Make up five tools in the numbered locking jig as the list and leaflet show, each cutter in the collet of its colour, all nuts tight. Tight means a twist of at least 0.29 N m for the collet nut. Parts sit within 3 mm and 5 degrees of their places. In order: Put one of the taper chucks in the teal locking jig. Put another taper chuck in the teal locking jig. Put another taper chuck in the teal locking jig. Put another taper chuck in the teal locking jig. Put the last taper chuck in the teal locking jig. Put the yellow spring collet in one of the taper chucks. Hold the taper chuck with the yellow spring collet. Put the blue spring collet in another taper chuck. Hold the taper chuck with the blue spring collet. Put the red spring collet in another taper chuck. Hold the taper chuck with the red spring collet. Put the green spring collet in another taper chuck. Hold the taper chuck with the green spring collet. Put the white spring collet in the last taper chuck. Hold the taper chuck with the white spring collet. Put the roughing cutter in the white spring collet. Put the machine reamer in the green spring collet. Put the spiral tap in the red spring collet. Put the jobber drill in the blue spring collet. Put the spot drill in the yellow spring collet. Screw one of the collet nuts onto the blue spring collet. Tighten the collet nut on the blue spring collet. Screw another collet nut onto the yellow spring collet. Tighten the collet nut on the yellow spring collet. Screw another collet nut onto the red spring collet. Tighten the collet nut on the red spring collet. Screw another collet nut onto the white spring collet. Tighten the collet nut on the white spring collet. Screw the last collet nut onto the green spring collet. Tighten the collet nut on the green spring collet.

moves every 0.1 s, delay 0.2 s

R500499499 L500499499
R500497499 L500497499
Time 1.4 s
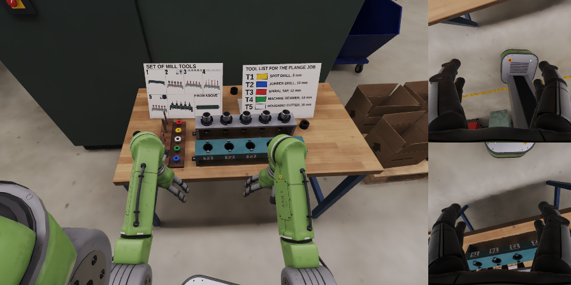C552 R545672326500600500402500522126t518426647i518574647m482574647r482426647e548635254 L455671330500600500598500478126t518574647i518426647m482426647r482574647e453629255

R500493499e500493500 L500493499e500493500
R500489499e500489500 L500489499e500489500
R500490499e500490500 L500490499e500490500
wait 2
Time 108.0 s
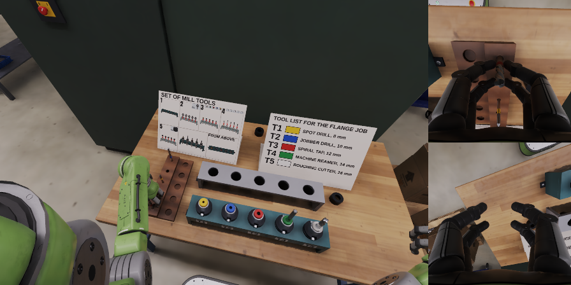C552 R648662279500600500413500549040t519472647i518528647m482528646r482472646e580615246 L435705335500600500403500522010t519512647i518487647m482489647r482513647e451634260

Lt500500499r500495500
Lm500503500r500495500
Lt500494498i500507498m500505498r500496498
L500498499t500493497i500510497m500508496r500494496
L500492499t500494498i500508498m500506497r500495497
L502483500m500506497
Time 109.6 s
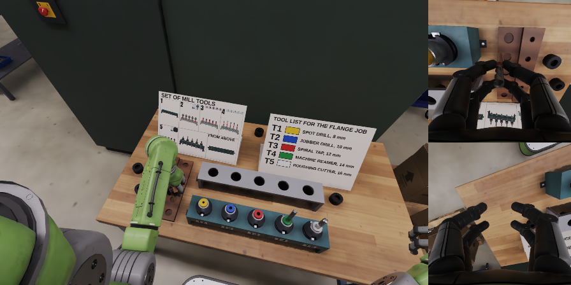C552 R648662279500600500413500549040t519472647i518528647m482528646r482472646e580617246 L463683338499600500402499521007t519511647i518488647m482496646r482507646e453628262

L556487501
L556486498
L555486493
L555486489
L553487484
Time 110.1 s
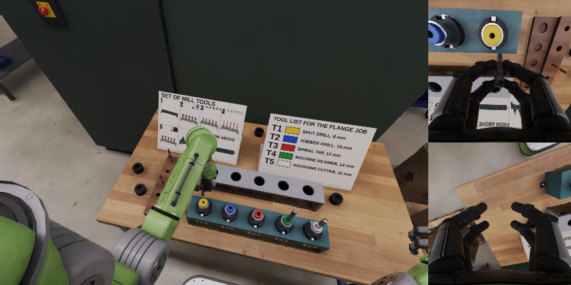C552 R648662279500600500413500549040t519472647i518528647m482528646r482472646e580617246 L491677339499600500402499521007t519511647i518488647m482496646r482507646e460623269

L552487481
L550487476
L547488473
L545488470
L541490470
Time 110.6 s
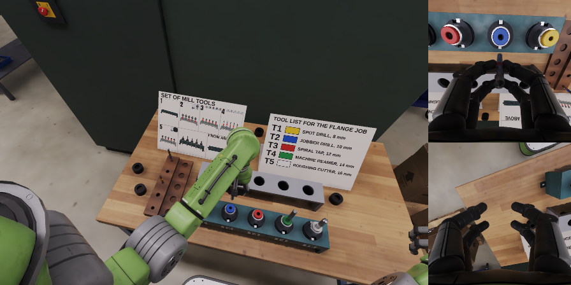C552 R648662279500600500413500549040t519472647i518528647m482528646r482472646e580617246 L519670331499600500402499521007t519511647i518488647m482496646r482507646e469618273

L531492476
L521494484
L510497491
hold
L498499499
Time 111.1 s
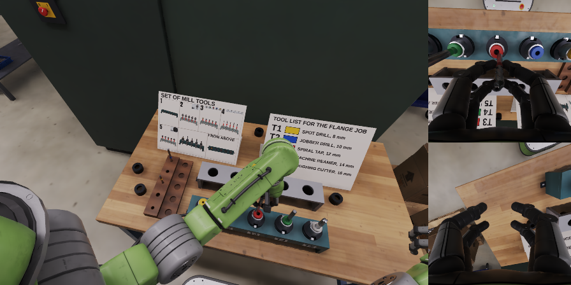C552 R647662279500600500413500549040t519472647i518528647m482528646r482472646e580617246 L537666318499600500402499521006t519511647i518488647m482496646r482507646e477614272

hold
hold
hold
L498503498
L497505497
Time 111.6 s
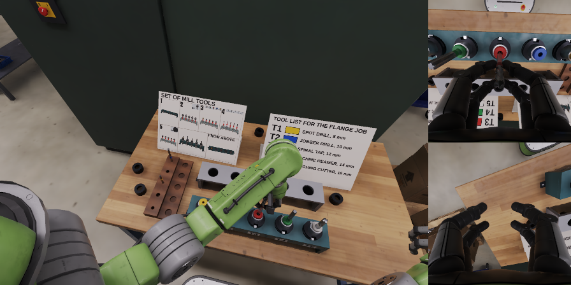C552 R648662279500600500413500549040t519472647i518528647m482528646r482472646e580617246 L539666317500600500402500521006t519511647i518488647m482496646r482507646e477613272

L497504498
L498501499
hold
hold
L499503499501501499500
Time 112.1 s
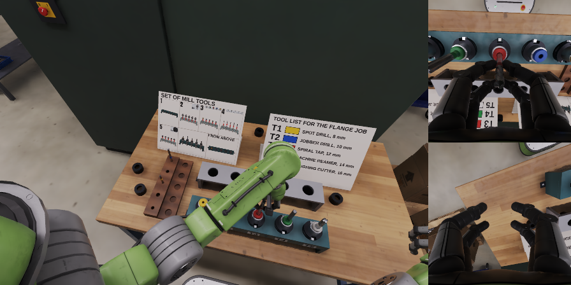C552 R648662279500600500413500549040t519472647i518528647m482528646r482472646e580617246 L538668317500600500402500521006t519511647i518488647m482496646r482507646e477614271

L499508499
L498515499
L499519499e500511500
L499519500
L499517499t500493497i500511496m500509496r500491496
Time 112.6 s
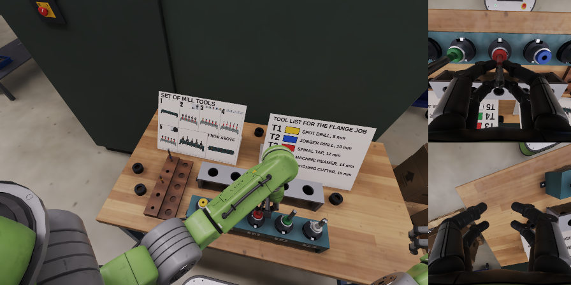C552 R648662279500600500413500549040t519472647i518528647m482528646r482472646e580617246 L538672317500600500403500522006t519511647i518488647m482496646r482507646e476616271

L499509499t500498499i500504499m500503499r500497499
Lt500501500i500499500m500499500r500501500
Lt500501500i500499500m500499500r500501500
Lt500502500i500498500m500498500r500502500
Lt500502500i500498500m500498500r500502500
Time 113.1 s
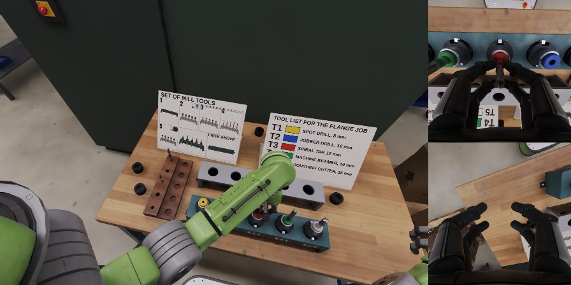C552 R648661279500600500413500549040t519472647i518528647m482528646r482472646e580616246 L538677317500600500403500522009t519512647i518487647m482494646r482508646e476619271

Lt500505500i500495500m500493500r500507500
Lt500509500i500490500m500486500r500512500
Li500493499m500487500
Lt500504499m500490500
hold
